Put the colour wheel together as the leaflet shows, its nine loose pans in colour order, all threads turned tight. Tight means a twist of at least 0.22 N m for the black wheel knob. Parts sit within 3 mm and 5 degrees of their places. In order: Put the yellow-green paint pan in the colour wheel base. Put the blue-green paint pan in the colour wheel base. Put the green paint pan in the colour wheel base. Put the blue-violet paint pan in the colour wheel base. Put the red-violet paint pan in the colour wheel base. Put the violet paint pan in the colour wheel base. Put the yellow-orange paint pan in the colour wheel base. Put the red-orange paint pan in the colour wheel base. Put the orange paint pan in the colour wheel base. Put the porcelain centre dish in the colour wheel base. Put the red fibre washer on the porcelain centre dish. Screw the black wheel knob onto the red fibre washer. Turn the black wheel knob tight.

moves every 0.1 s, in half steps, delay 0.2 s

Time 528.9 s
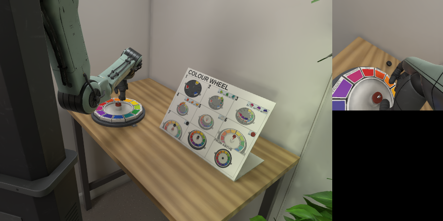C528 R450630525498600504456496590029t522523632i522591635m508552593r486548579e442579416

Rt500471509i507525506m501569544
Rt499483501i507512500m502560521
Rt498494499i504504499m502529502
Rt498497499i502501500m501510499
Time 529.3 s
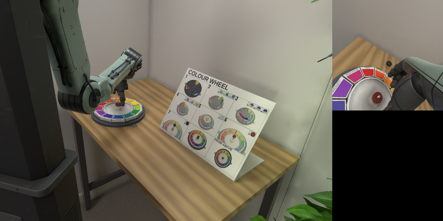C528 R450630525498600504456496590110t522490648i529624649m507615651r486548579e442579416

hold
R500498502t499503501i500497501m500498501
R491488517498502500500t500509501i500492501m500492500
R481474537498506498500t500512501i500490500m500489500
